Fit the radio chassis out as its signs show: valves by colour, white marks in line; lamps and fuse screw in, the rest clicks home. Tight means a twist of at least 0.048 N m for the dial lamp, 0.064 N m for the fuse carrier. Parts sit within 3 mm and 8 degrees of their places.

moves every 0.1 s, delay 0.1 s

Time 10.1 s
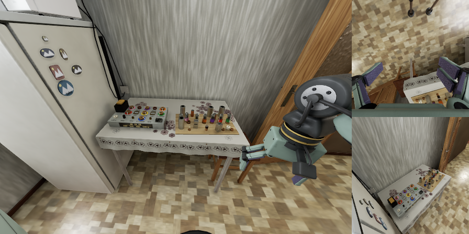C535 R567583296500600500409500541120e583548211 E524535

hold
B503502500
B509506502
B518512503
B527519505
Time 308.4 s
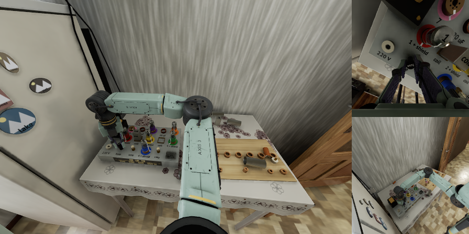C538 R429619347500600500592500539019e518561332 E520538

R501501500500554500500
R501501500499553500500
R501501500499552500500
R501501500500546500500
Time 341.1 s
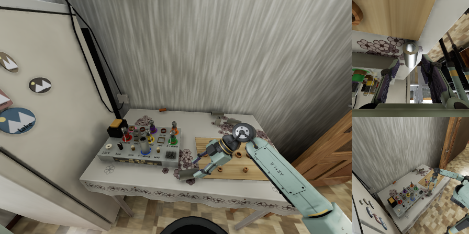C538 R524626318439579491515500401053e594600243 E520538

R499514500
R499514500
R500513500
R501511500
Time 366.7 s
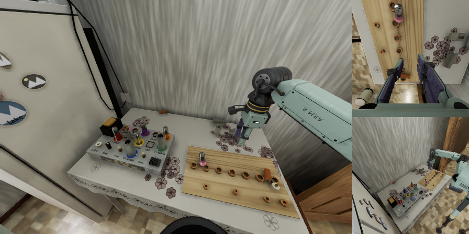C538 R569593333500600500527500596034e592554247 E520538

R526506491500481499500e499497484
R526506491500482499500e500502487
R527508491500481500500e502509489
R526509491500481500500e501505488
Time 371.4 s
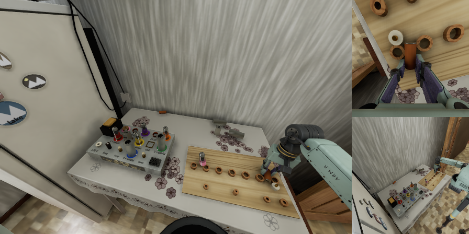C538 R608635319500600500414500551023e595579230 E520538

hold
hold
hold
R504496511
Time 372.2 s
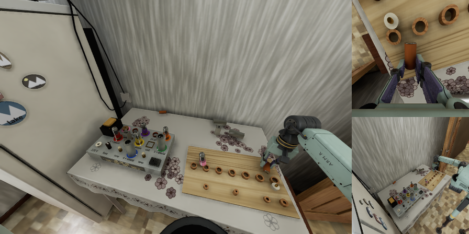C538 R611631326500600499415500553023e596577238 E520538

R501501514501512500500
R498505510500512500500
R497506506500512500500
R497505503500512500500
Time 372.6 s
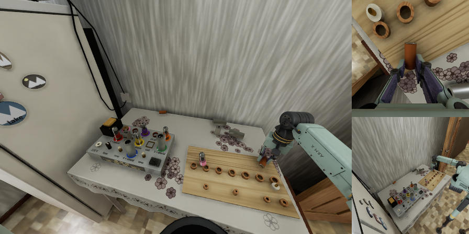C538 R611632333500600500428500569023e596576244 E520538

R498504500500511500500
R498504500
R499504500500502500500
R500503500
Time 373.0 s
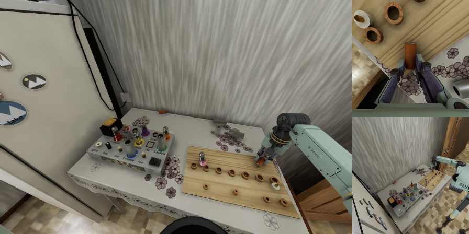C538 R610634334500600500437500578023e596577245 E520538

hold
R500501500
R500500500500500500512
R500500500
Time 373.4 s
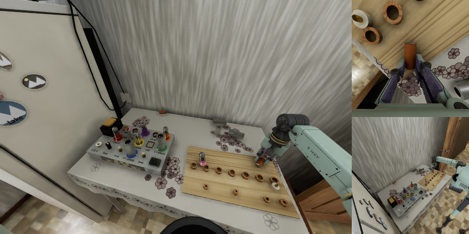C538 R610635334500600500437500578023e596578245 E520538

hold
hold
hold
hold
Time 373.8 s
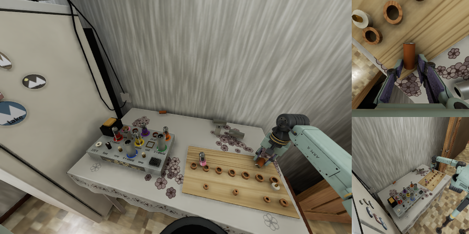C538 R610635334500600500437500578035e596578245 E520538

R500499500
R500493500
R500487499501500499500
R496487496503500497500
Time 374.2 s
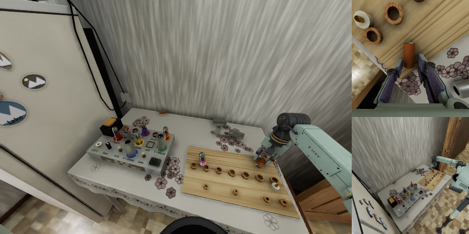C538 R610633334500600500437500578035e596577245 E520538

R492491493505500494500
R491493493506500493500
R490492492506500493500
R490492492506500493500
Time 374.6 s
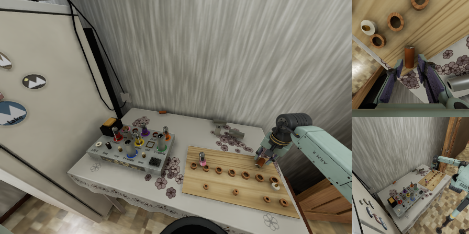C538 R607629331509599508437500578035e596575238 E520538

R491493492506500493500
R492494493505500494500e497500484
R493495494504500495500e498503488
R495496497503500497500e499502492
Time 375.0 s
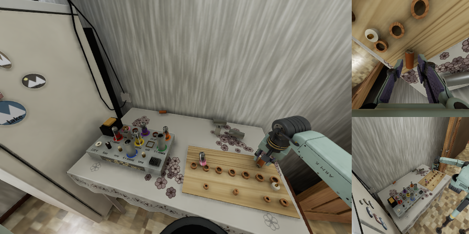C538 R603625328520597516437500578035e594573229 E520538

R498498498
R499501499500500500500
hold
hold
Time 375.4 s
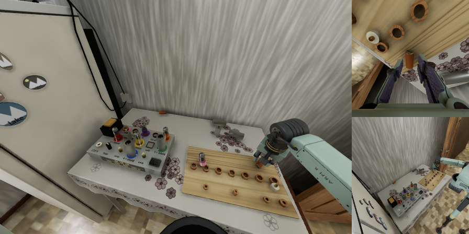C538 R602626327521596518437500578035e594575226 E520538

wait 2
R501503499
R501507499
R500509499
R500508499
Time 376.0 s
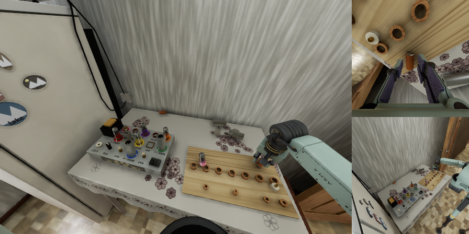C538 R603627327521596517437500578035e594575226 E520538

R501508499
R501509499
R500509500
R500508500
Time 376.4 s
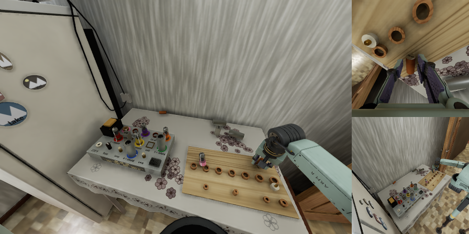C538 R603631326521596517437500578035e594577226 E520538

R500507500
R500506500
hold
R500501500
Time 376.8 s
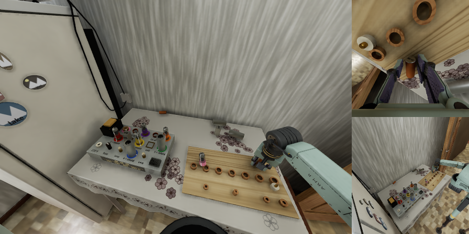C538 R603634326521596517437500578035e594579226 E520538

R500500500500500500478
hold
hold
hold
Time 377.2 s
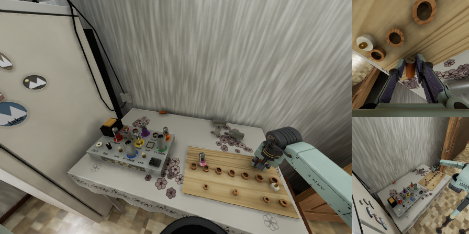C538 R603634326521596517437500578025e594579226 E520538

hold
hold
hold
hold
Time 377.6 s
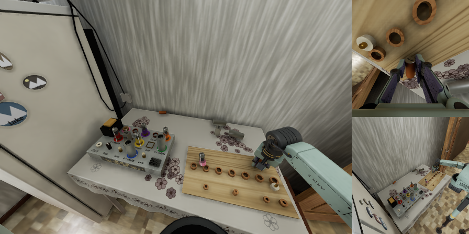C538 R603634326521596517437500578024e594579226 E520538

hold
hold
R500494500
R500486500
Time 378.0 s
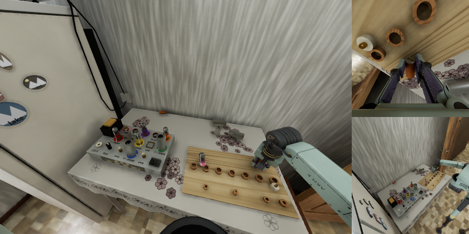C538 R603634326521596517437500578024e594579226 E520538

R500479500
R500473500
R500470500
R500470500
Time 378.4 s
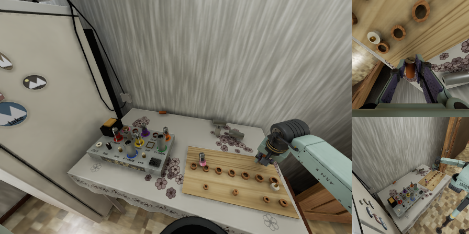C538 R603624326521596518437500578024e594574226 E520538

R500471500
R500472500
R500474500
R499479500500500501500
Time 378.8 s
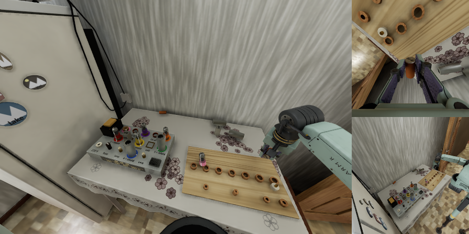C538 R603611326521596518437500578024e593568226 E520538

R494493501500501505500
R487507502500502509500
R481515503500503513500
R478517503500504516500
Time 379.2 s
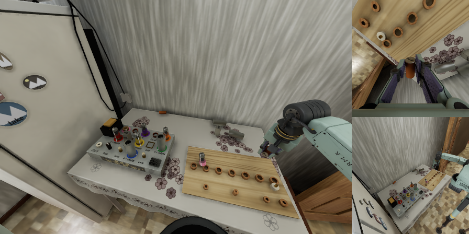C538 R599610327513598517439494579024e593567228 E520538

R477516503500505517500
R477514504500506518500
R477512505500506518500
R479510505500506517500
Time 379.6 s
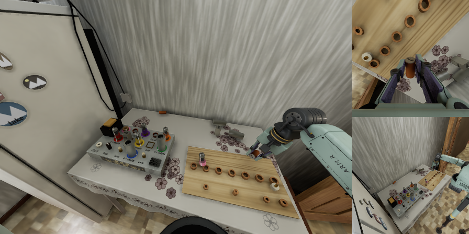C538 R589616329488598517449479584024e595575229 E520538

R479508505500506516500
R480506506500507516500
R481505507499508516500
R483504507499508516500
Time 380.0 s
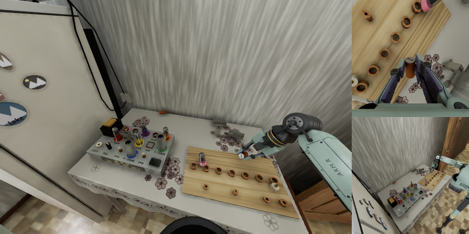C538 R580620331466592520465468588024e595583231 E520538

R484502507500508516500
R485501508500508516500
R487500510499509515500
R488499510499509515500
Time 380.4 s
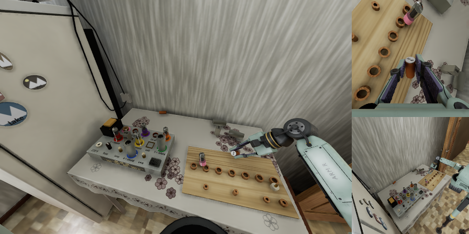C538 R573621335448582524484463591024e595591232 E520538

R489498510499510515500
R491497511499510515500
R493497512499510515500
R495497513499510515500
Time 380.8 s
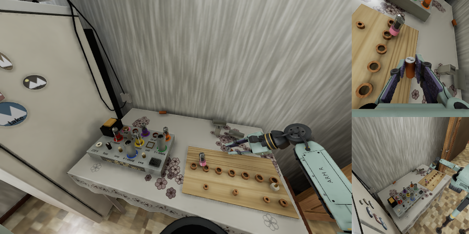C538 R568620339435569532506463593024e594597233 E520538

R498497512498511514500
R499497512498511513500
R501497513498511513500
R503497514498511514500
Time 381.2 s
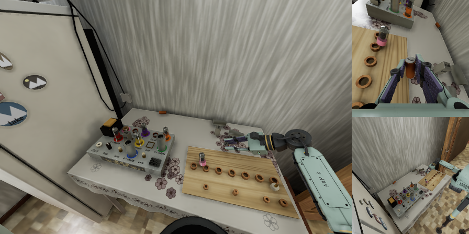C538 R568618345428556541528469591024e593604234 E520538

R504497514498512514500
R506497514498512513500
R508497513498512513500
R510499514497512513500
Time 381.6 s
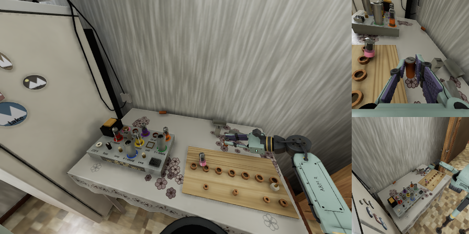C538 R570617351426542552549481585024e591609234 E520538

R512500514497512512500
R513500513497512512500
R512500511498511511500
R511502509498509509500
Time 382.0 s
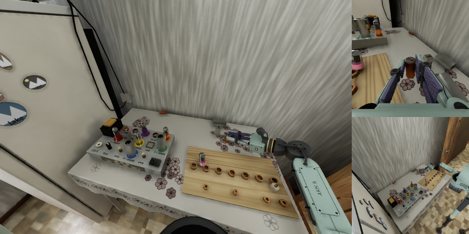C538 R575617357429531564566495575024e590614234 E520538

R507509505
R502516501500502501500
R499520500
R499519500
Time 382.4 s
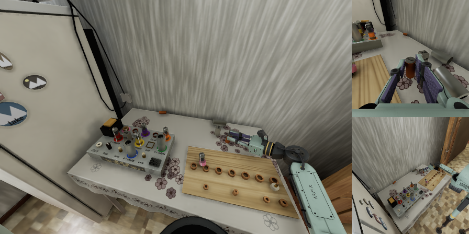C538 R577622359432527568571500571024e588617233 E520538

R500513500
R501507500
hold
hold
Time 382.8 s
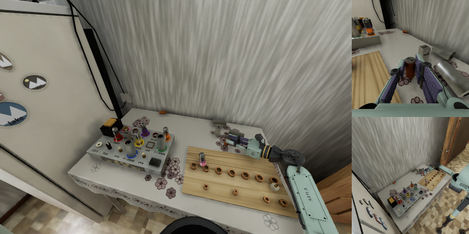C538 R577627359432527568571500571024e587621233 E520538

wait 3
R500501499
R500502498499500501500
R500504498
R500505499
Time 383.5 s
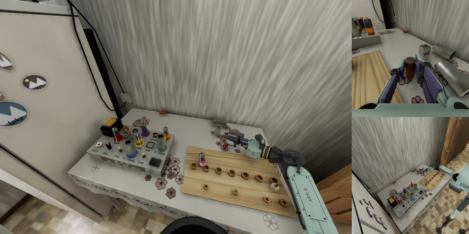C538 R577627358432527568571501571024e586621233 E520538

R500506500
R500506500
R500505500
R500503500
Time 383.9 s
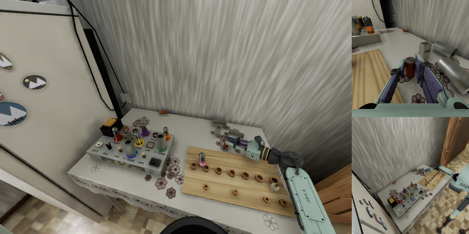C538 R577630358432527568571501571024e586622233 E520538

hold
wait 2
R500500500500500500511
hold
hold
